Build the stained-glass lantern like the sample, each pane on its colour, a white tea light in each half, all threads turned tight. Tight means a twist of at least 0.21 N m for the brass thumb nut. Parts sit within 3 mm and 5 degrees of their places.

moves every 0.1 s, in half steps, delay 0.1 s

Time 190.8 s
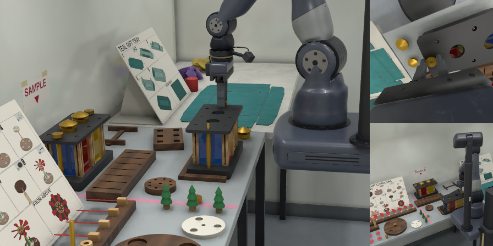C517 R519618683499600500476500403027e563491661

R500500500500412500500
R501500502500392500500
R503498501500386500500
R502498499500384500500
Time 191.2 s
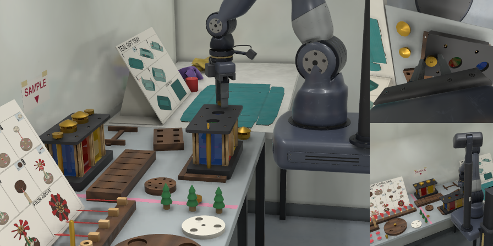C517 R519618683499600500535500406035e563491661

R502500499500384500500
R500500500500384500500
R501500502500384500500
R501500502500382500500
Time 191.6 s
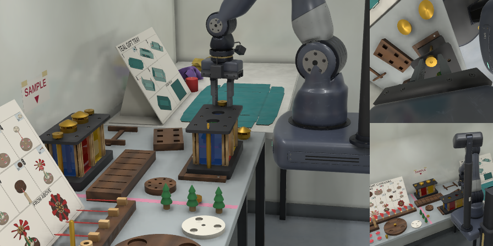C517 R519618683500600500594501467035e563491661

R500500500500386500500
R500500500500384500500
R500500500500386500500
R501498502500384500500
